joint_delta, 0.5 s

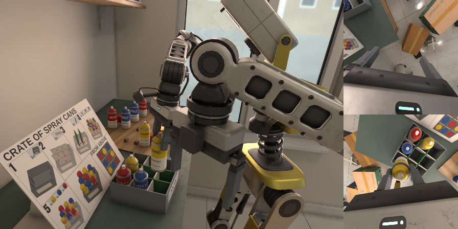R joints 116 -8 -107 76 -67 74 57, 427 121 231, 14 5 -99, 37 -93 0, 46. L joints 121 74 -97 100 -77 111 -118, 386 395 308, 0 0 -100, -57 82 0, 110. Torso joints 468. Base. Camera 496 709 566, -15 -91 -38, -99 14 6

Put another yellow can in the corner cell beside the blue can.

R495478500483499499507488 L500501500500500500500500 B500500500
